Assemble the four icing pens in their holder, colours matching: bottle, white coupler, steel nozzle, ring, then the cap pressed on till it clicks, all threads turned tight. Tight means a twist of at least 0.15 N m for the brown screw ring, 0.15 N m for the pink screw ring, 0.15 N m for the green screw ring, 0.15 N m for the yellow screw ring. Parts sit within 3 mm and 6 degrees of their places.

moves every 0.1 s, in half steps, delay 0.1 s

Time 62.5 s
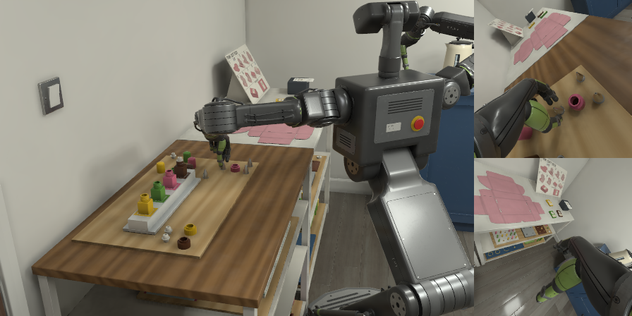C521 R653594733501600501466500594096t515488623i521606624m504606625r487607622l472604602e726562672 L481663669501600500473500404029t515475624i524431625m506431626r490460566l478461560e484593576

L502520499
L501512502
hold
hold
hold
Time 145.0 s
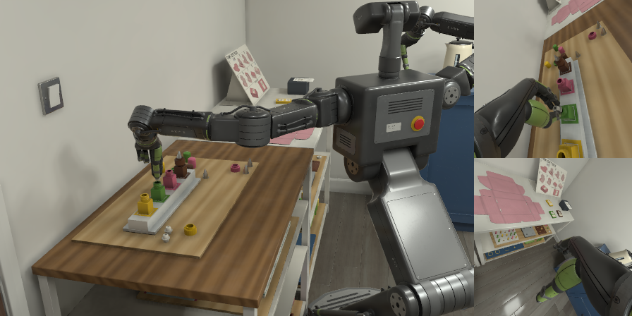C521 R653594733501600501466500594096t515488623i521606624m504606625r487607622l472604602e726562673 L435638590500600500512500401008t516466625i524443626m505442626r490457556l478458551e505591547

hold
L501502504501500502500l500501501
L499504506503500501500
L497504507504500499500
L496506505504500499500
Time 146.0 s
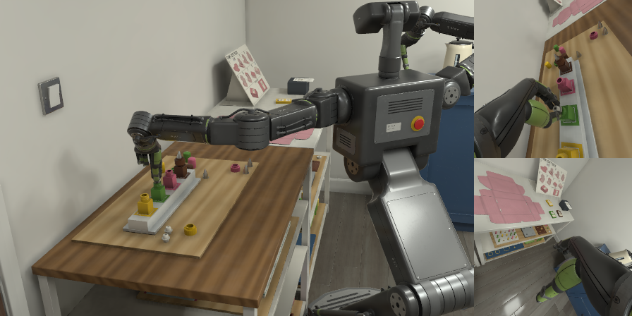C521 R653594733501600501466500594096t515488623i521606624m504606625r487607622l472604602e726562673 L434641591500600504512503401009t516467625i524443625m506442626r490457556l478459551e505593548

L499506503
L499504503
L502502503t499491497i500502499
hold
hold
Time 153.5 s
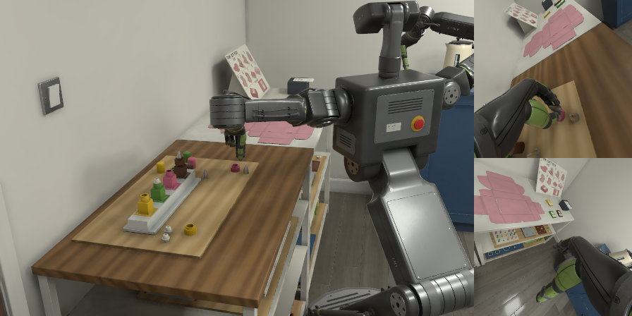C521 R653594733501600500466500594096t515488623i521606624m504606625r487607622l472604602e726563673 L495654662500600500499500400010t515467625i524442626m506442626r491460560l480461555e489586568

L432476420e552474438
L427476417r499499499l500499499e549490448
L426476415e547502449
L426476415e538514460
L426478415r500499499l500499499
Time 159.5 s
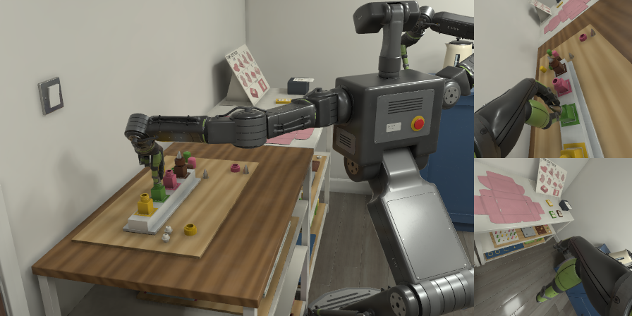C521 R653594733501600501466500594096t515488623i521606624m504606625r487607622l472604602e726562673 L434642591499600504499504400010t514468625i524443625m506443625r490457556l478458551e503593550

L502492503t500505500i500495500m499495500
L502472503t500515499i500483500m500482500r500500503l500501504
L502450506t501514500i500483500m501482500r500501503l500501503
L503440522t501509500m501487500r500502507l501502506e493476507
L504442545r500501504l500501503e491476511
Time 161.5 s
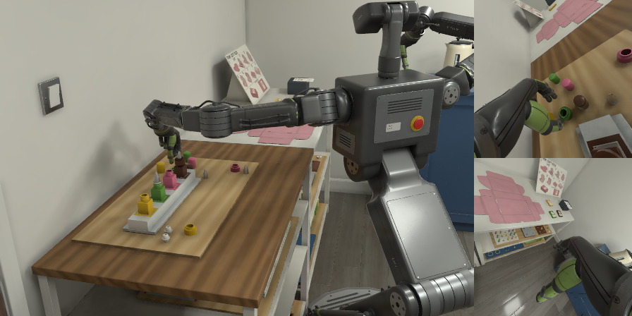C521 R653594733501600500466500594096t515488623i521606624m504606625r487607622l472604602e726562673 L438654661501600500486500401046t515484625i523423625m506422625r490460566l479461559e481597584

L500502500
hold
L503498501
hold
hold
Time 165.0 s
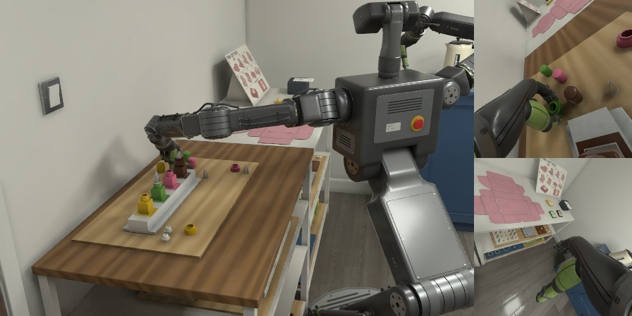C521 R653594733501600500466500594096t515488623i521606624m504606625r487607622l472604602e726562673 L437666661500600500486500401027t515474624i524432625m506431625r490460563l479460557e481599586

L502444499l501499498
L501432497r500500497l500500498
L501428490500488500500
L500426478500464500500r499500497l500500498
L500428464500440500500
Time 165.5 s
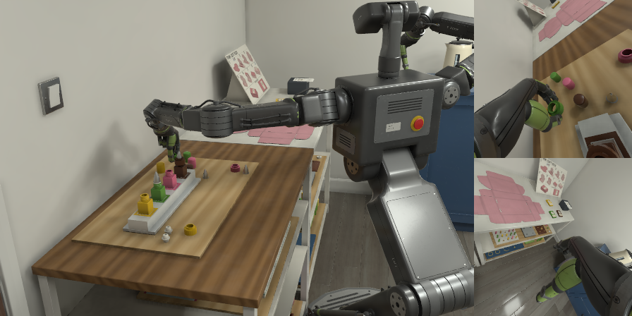C521 R653594733501600500466500594096t515488623i521606624m504606625r487607622l472604602e726562673 L437651659500600500493500400026t515473624i524432625m505432625r491460559l479460554e482597582

L501434451500424500500
L501446444500416500500r500499499l500499498e542466426
L501456444499414498500
L498466443501412497500
L498476443502412499500r500499499l500499499
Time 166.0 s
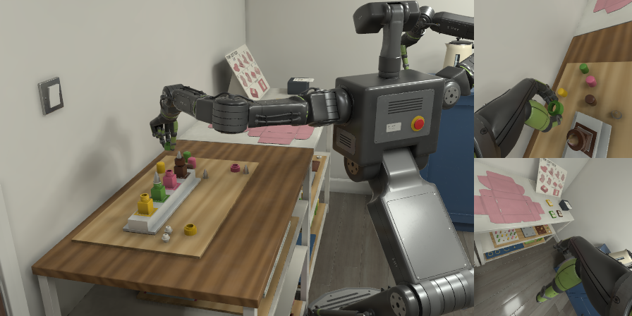C521 R653594733501600501466500594096t515488623i521606624m504606625r487607622l472604602e726562673 L437636645500600500561500421026t515473624i524432625m505432625r490459557l478459551e491587564

L498482443500412500500
L497484446499412498500e512482489
L496488445499412498500t501479494m501510497r500498499e503492498
L496492445500412500500
L496494445500414500500
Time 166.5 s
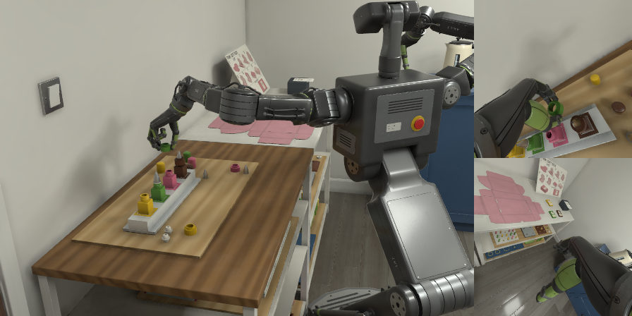C521 R653594733501600501466500594096t515488623i521606624m504606625r487607622l472604602e726562673 L436632629500600500599500490026t515473624i524432625m506432625r490458556l478458551e497580559

L497494446499414498500
L499492445501414497500
L498492443501414497500
L497490439498414497500
L498490436498414497500e487496521
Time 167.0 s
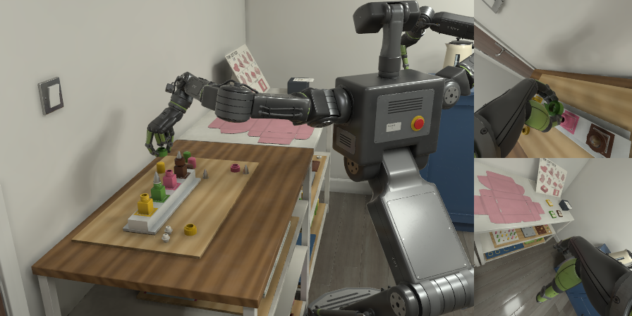C521 R653594733501600501466500594096t515488623i521606624m504606625r487607622l472604602e726562673 L435630613499600501577500564026t515473624i524432625m506432625r490457556l478458551e494579562

L500492432499416498500e495472521
L500494428499418498500e503450522
L499492431499428498500e506448523
L500494442499446498500e507458517
L499498460500464500500e505468514
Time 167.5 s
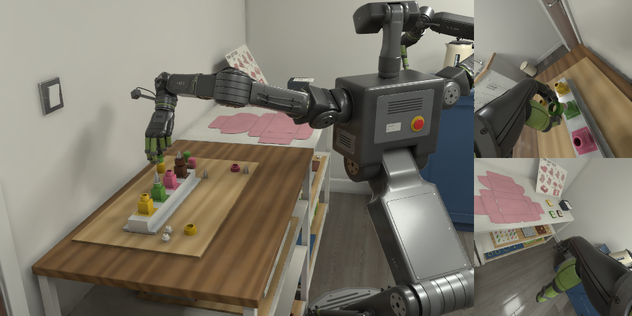C521 R653594733501600501466500594096t515488623i521606624m504606625r487607622l472604602e726563673 L435628595500600500515500599026t515473624i524432625m506432625r490457556l478458551e493571568

L500506478500480500500e502480511
L500510493500492500500e499490510
L500510500500496500500e498494508
L501506502e500492507
L501504502e499488510
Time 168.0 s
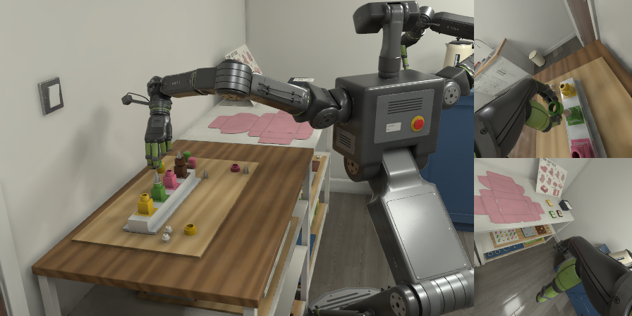C521 R653594733501600501466500594096t515488623i521606624m504606625r487607622l472604602e726563673 L434630590500600500501500600026t515473624i524432625m506432625r490457556l478458551e494566571

L503504501e502490506
hold
L502500503
hold
Lt503479494m500511496
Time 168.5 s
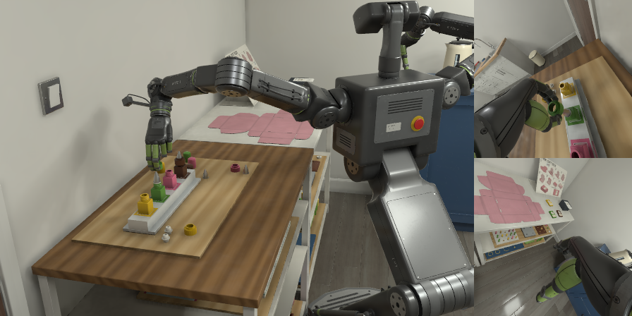C521 R653594733501600501466500594096t515488623i521606624m504606625r487607622l472604602e726562673 L435631590500600500501500600026t515473624i524432625m506432625r490457556l478458551e494564572

hold
hold
hold
hold
hold
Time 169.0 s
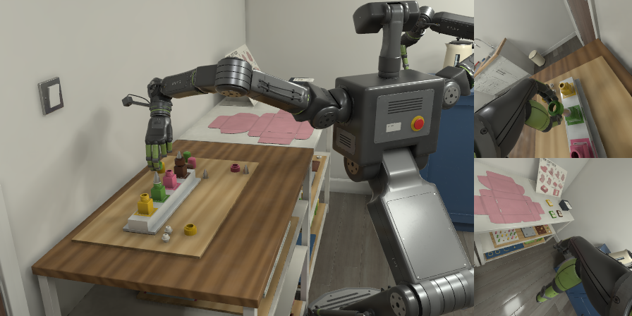C521 R653594733501600501466500594096t515488623i521606624m504606625r487607622l472604602e726562673 L435631591500600500501500600026t515474624i524432625m506432625r490457556l478458551e494564572

hold
L499508503499500498500
L499516506497500499500
L499520506
L499520503
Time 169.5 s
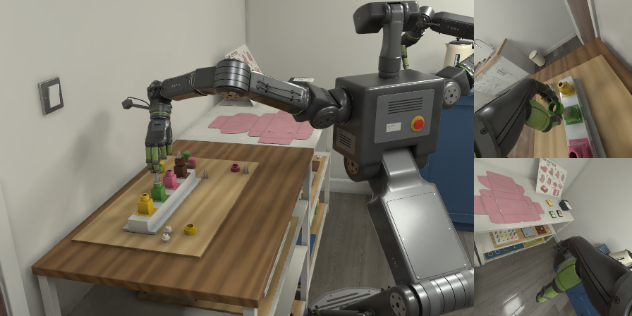C521 R653594733501600501466500594096t515488623i521606624m504606625r487607622l472604602e726562673 L434633591500600499501501600026t515474624i524432625m506432625r490457556l478458551e493566573

L501522502
L501524502
L501524502
L501522502
L501516502
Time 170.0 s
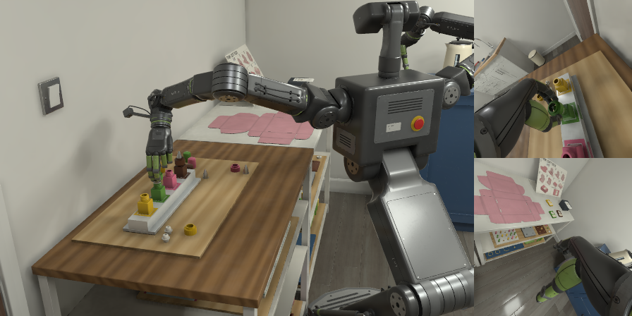C521 R653594733501600501466500594096t515488623i521606624m504606625r487607622l472604602e726562673 L434640591500600499501501600026t515474624i524432625m506432625r490457556l478458551e492568573

L501510502
L501504502
L503502501
hold
hold
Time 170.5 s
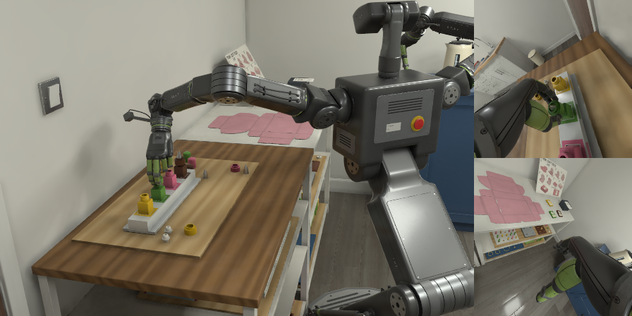C521 R653594733501600501466500594096t515488623i521606624m504606625r487607622l472604602e726562673 L434643591500600499501501600026t516474624i524432625m506432625r490457556l478458551e491569573

L501500502
hold
L501500502500502500500
L501500502500508500500
L501500502500518500500
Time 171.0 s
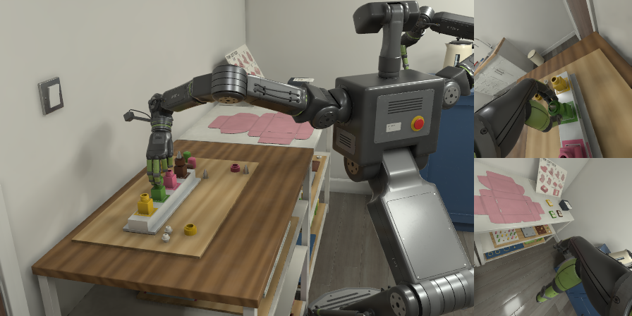C521 R653594733501600501466500594096t515488623i521606624m504606625r487607622l472604602e726562673 L434643591500600499503501600026t516474624i524432625m506432625r490457556l478458551e491569573

L501500502500538500500
L501500502500558500500t500479494m500510497
L501500502500582500500
L501500502500598500500
L501500502501604502500
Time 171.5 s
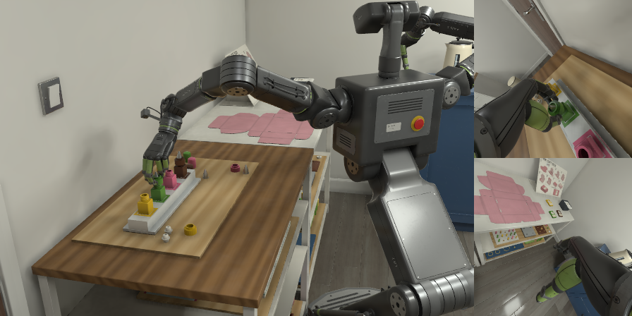C521 R653594733501600501466500594096t515488623i521606624m504606625r487607622l472604602e726562673 L434643591500600499552501585026t515474624i524432625m506432625r490457556l478458551e497563568

L501500502501606502500
L501500502500606500500
L502500503500600500500
L502502503502584499500e534488479
L501502502502564499500
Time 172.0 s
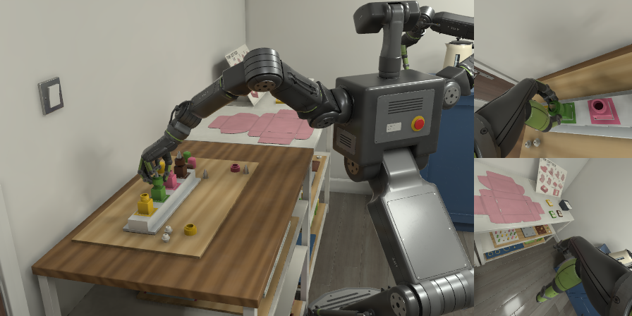C521 R653594733501600501466500594096t515488623i521606624m504606625r487607622l472604602e726562673 L435643591499600500600501507026t515474624i524432625m506432625r490457556l478458551e512557556

L499500503500552500500
L499500503501550502500e511532466
L498500501501554502500
L498500501500556500500
L499500503500560500500
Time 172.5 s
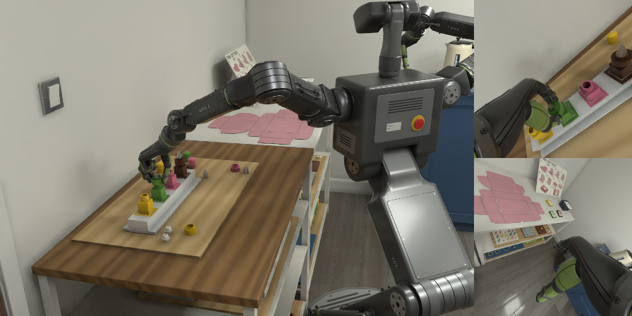C521 R653594733501600501466500594096t515488623i521606624m504606625r487607622l472604602e726562673 L435643590499600501591501458026t515474624i524432625m506432625r490457556l478458551e517563548

L501500504498564501500
L501500504498576501500
L501500502498586501500
L501500502498594501500
L501500502498604501500
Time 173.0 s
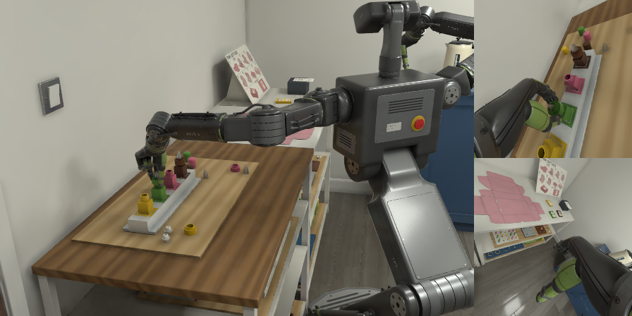C521 R653594733500600501466500594096t515488623i521606624m504606625r487607622l472604602e726562673 L435643590500600501543501410026t515474624i524432625m506432625r490457556l478458551e513589541

L499500503500606500500
L498500501500606500500
L501500502498594501500
L501500502498578501500
L501500502497548499500
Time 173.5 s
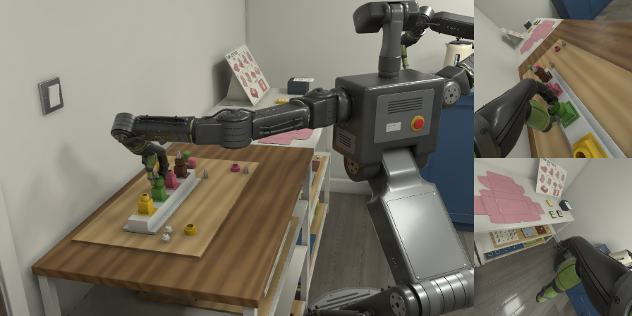C521 R653594733501600501466500594096t515488623i521606624m504606625r487607622l472604602e726562673 L435644590500600502454502411026t515474624i524432625m506432625r490457556l478458551e494596560

L501500502497520499500
hold
Lt503479494
hold
Lt502482495i499510498m500509497
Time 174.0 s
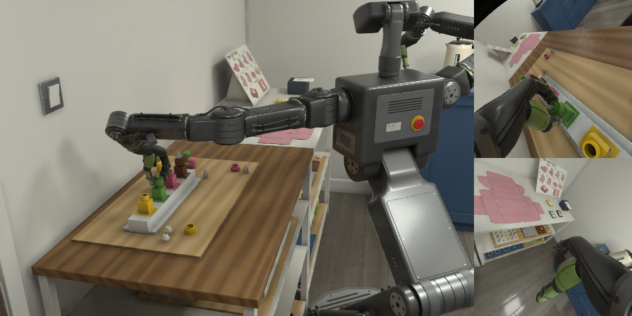C521 R653594733501600501466500594096t515488623i521606624m504606625r487607622l472604602e726562673 L434644590500600502441502419026t515474624i524432625m506432625r490457556l478458551e489596566

L501500502499498498500t501492498i499504499m500504499
L501500502500494500500t500501500i500499500m500499500
L501500502500480500500t500503500i500497500m500497500
L501498502498460501500t500504500i500495500m500495500
L501498502498430501500t500508500i500491500m500492500r500502504l500501503
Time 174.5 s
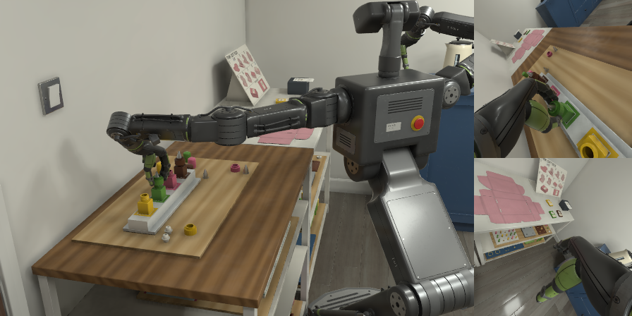C521 R653594733501600501466500594096t515488623i521606624m504606625r487607622l472604602e726562673 L434644591501600501450501413032t515477625i524430625m506430625r490457556l478458551e490596565

L503496501500404500500i500494500m500494500
L503496501502388499500t500504500m500497500r500502507l501502506
L504496502500384500500l500501503e587466425
L502496503500392500500r500501504l500500503
L501496504501402502500l500500502
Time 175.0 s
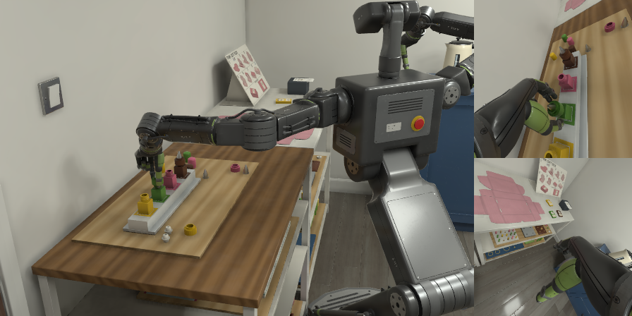C521 R653594733501600501466500594096t515488623i521606624m504606625r487607622l472604602e726562673 L435644590501600500540500408045t514483624i524423625m506423625r490460563l478460556e509592544

L499496503501414502500r500500502
L499496503501428502500
L499498503500438500500r500500502l500500501e505400533
L499498503500444500500
L499498503500446500500
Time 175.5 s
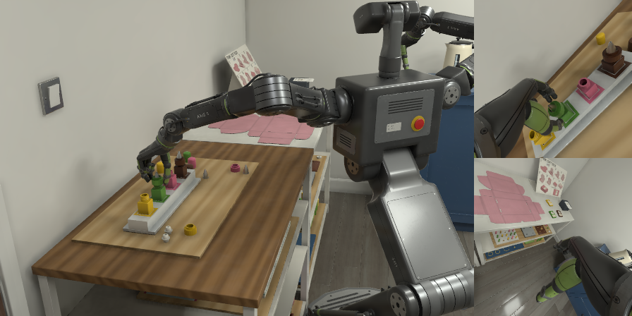C521 R653594733501600501466500594096t515488623i521606624m504606625r487607622l472604602e726562673 L434643590500600500590500455045t514483624i524423625m506423625r490460566l478460558e517570544

L501498502502446499500l501501501
L501500502502448499500e482440563
L499500503502450499500e488484525
L498498501500448500500e491516494
L498498501500436500500
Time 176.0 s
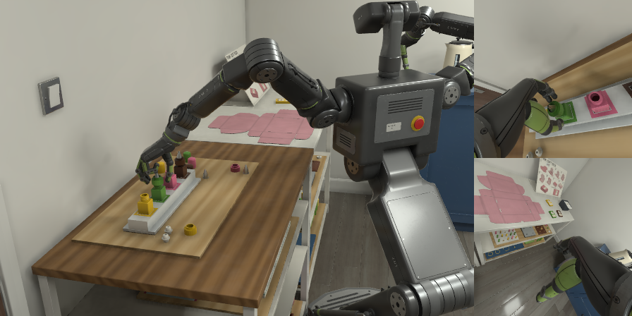C521 R653594733501600501466500594096t515488623i521606624m504606625r487607622l472604602e726562673 L434643591500600500600500501045t514483624i524423625m506423625r490460566l479461559e513552559

L498496501500410500500
L498498501500392500500
L499498503499384498500
L501500502499384498500
L501500502499384498500
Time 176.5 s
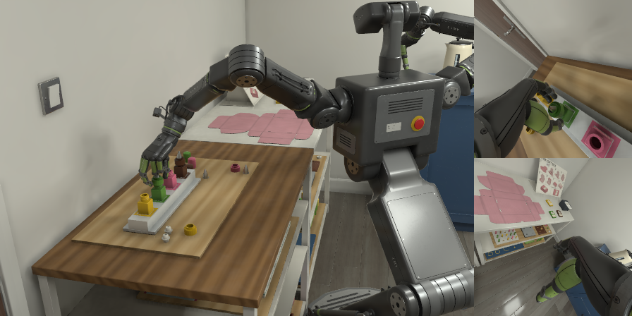C521 R653594733501600501466500594096t515488623i521606624m504606625r487607622l472604602e726562673 L434643591500600500561500579045t514483624i524423625m506423625r490460566l479461559e503556567

L503500501499384498500
L503500501501388497500e449554546
L503500501500398500500
L503500501500410500500e469536540
L504498499499430498500e480516542
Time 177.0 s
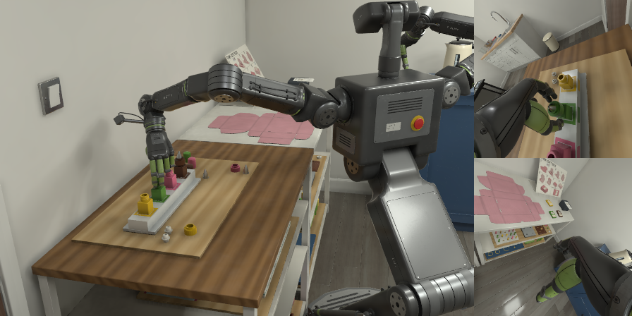C521 R653594733501600501466500594096t515488623i521606624m504606625r487607622l472604602e726562673 L434643591500600500465500594045t514483624i524423625m506423625r490460566l479461559e488570579

L502496499500462500500
hold
hold
hold
L501498502500504500500t501491500i500509500m500509500e500490507
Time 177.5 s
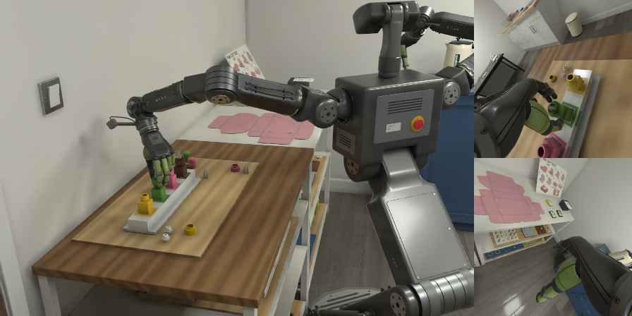C521 R653594733501600501466500594096t515488623i521606624m504606625r487607622l472604602e726563673 L434643591500600500443500582045t514483624i524423625m506423625r490460566l479461559e486572584

L501498502500506500500t501488500i500512500m500512500e501486509
L501496502500508500500t500488500i500512500m500512500
L501496502500512500500t500497499i499501499m500501499r500500499
L501498502500522500500t501489497i499503499m500503498r500500498l500500498
L501498502500536500500t501481494i498506497m500507496r500500497
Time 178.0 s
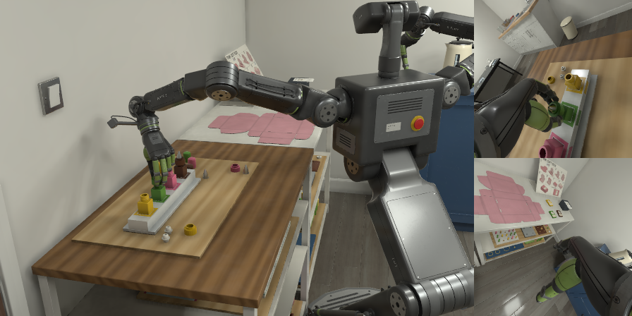C521 R653594733501600501466500594096t515488623i521606624m504606625r487607622l472604602e726562673 L434643591500600501451500587030t515477625i524432626m506432626r490460566l479461559e486569585

L501498502501568502500t501480494i499509497m500509496r500500497l501500497
L501496502499600503500t500480494i499512497m500511496r500500497
L503496501499614503500r500500497l501499497
L503496501500614500500r500500497
L501498502500614500500r500500497l500500498
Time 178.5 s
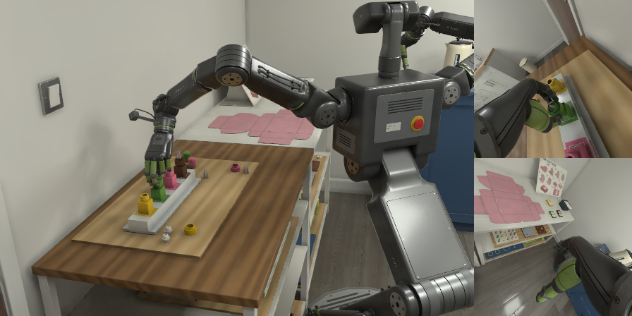C521 R653594733501600500466500594096t515488623i521606624m504606625r487607622l472604602e726562673 L434643591500600500527500596027t516474624i524433625m507432625r491460561l479460555e494558579

L501498502500616500500r500500497l500500498e559462451
L501498502501614502500
L502498503501610502500
L502498503501588502500i498510497r499499498l500499499
L499498503501564502500
